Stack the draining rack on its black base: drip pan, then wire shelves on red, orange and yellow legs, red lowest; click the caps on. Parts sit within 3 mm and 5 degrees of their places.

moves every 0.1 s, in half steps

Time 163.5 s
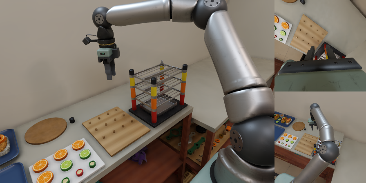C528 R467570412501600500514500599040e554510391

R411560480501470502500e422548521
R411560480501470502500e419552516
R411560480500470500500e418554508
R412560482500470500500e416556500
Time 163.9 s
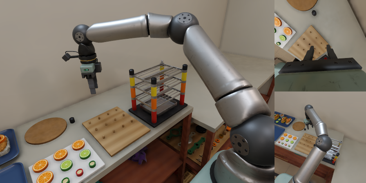C528 R447583407501600500491501600044e536522394

R411560480501470502500e416558495
R414562481501472502500e417560488
R415562480501474502500e418562481
R423560483501480502500
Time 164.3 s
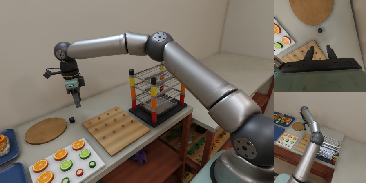C528 R428597403501600500469501595044e517535391

R439552487501488502500
R462536494
R483520497
R496506500
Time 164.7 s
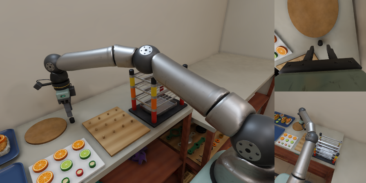C528 R418605401500600500464500593044e508543387

hold
hold
R500500500
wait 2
R500520500
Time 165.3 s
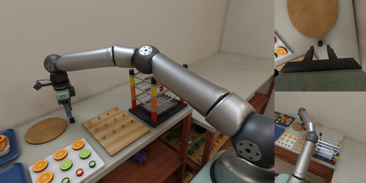C528 R418606401500600500464500593044e508543387

R500538500
R501548502
R500546500
R500532500
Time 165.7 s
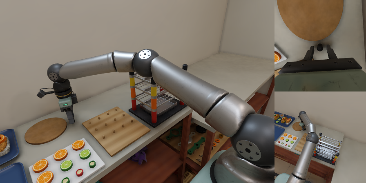C528 R418616401500600500464500593044e507547389

R500516500
R500506500
hold
R500500500500500500460
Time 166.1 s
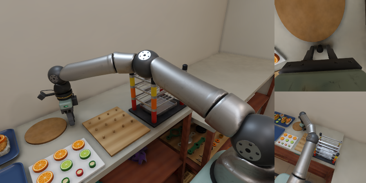C528 R418617401500600500464500593044e507547389

R500500500500500500460
R500500500500500500468
hold
R500498500
R500488500e498500501
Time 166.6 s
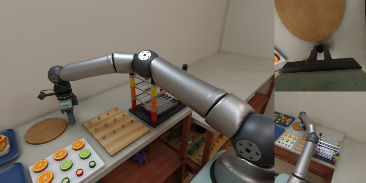C528 R418617401500600500464500593021e507547389

R501472502e503494501
R512450506e512478503
R525434510
R550428521
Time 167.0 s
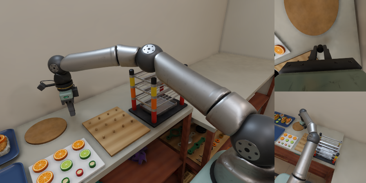C528 R422605403500600500464500593021e510543390

R569428529499502498500
R581434537499504498500
R584444538500504500500e583454527
R589448540500504500500e585460526
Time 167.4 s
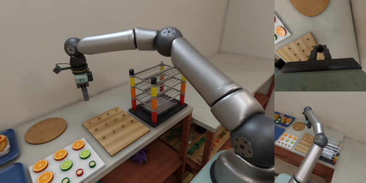C528 R440591411500600501467499594021e527530395

R592450541499506498500
R589454540499506498500
R589454540500504500500
R592454541500504500500e583468503
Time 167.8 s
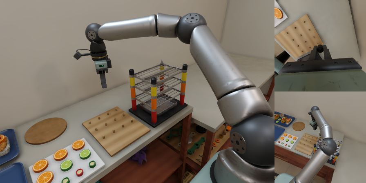C528 R460580420500600501470499596021e546521397

R591454539499506498500e578474501
R590454541499506498500e574474494
R590454541500504500500e572474488
R592454541500504500500e569478487
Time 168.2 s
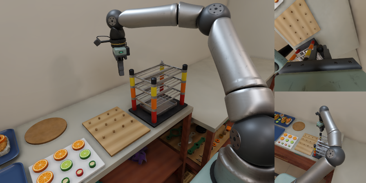C528 R481570429500600500474500597021e563515396

R591456539499506498500
R591456539499506498500
R589454540500504500500
R593454542500504500500e555490485
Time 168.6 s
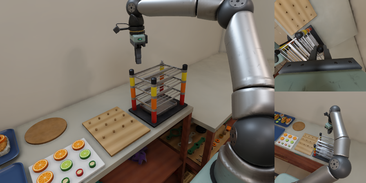C528 R501560438500600500478500598021e577510392

R590458541500504500500e551494487
R593462542500504500500e547494487
R592466541e542496487
R581482537499502498500e538502491
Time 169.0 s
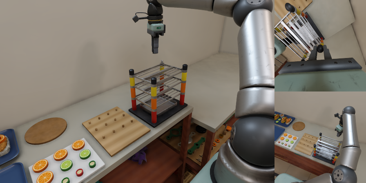C528 R522552447500600500480500598021e588509389

R566498528499502498500e531504494
R539508517e521504497
R514512507e511504499
hold
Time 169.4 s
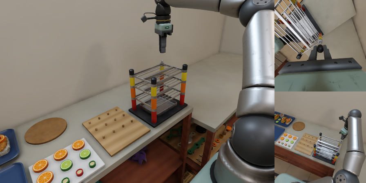C528 R529554450500600500481500598021e593510388

hold
hold
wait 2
R500518500
R501538502
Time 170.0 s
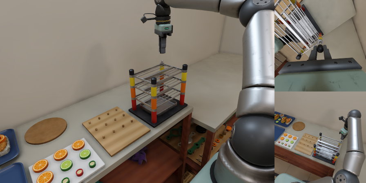C528 R529555450500600500481500598021e594510388

R501544502
R500540500
R500534500
R500528500e510512506
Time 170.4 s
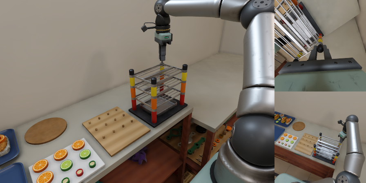C528 R529564450500600500481500598021e596512390

R500526500
R500524500
R500518500
R500522500
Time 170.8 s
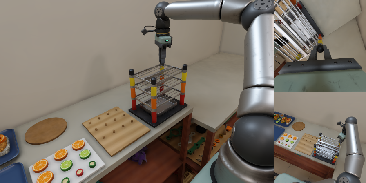C528 R529567450500600500481500598021e597513390

hold
R501518502
R501512502
R500504500
R500502500
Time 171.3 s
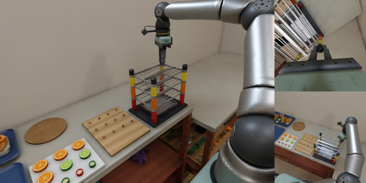C528 R529567450500600500481500598021e596513390

hold
hold
R500502500500500500519
R500500500
hold
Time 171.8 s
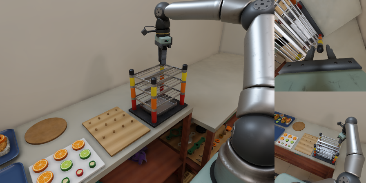C528 R529567450500600500481500598040e597513390

hold
R500492500
R501476502
R502454504
